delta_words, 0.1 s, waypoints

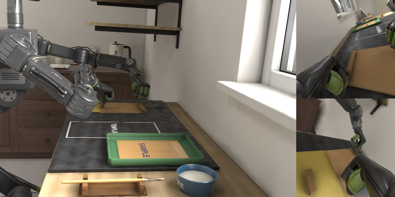R -188 383 1466, 13 98 12, 70 -18 70, 0, tips 21 44 80, 19 39 120, 6 43 74, -10 40 66, -22 39 60. L -27 376 1590, -3 96 -29, -67 20 71, 0, tips 21 -44 80, 16 -57 127, 6 -44 74, -10 -40 66, -22 -39 60. Base. Camera 413, 1 22 97, 100 -6 0

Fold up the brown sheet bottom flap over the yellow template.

R right 2 down 11 near 1 tipnear 1t500500500i496512505m500500500r500500500l500500500 L left 3 down 17 away 3 tipaway 1 tipleft 1t501499500i502510498m500500501r500500500l500501501 B500500501
